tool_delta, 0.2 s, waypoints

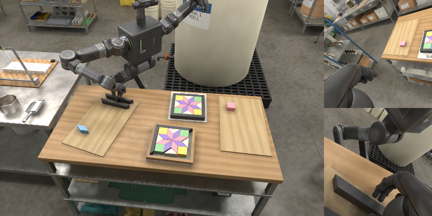R -297 1057 1230, 0 100 0, 35 0 94, 30, tips 15 25 124, 23 69 125, 6 69 126, -10 40 66, -21 39 60. L 226 649 1655, 0 100 0, -67 0 74, 96, tips 15 12 123, 21 -106 124, 4 -106 125, -13 -107 122, -28 -104 102. Base. Camera 1100, -1 69 73, 100 1 0

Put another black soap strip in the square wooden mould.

R500500504500500499499t499500500i500499500m500499500r500500500l501500499 L500501500500500500500 B500500500
